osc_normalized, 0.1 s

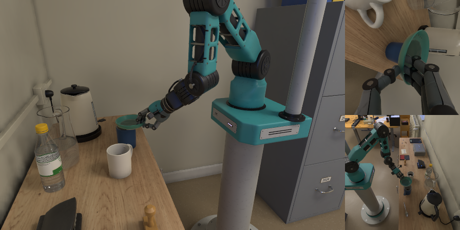R 458 -5 137, 59 -49 -64, 48 -42 77, 0, tips 0 -10 120, 19 7 123, 0 3 122, -19 6 123. Camera 586 786 489, -27 -89 -37, -96 29 1

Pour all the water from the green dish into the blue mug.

[0.000, -0.003, -0.001, -0.006, -0.003, -0.002, 1.00, 0.000, 0.000, 0.000, 0.000, 0.000, 0.000, 0.000, 0.000, 0.000, 0.000, 0.000, 0.000]
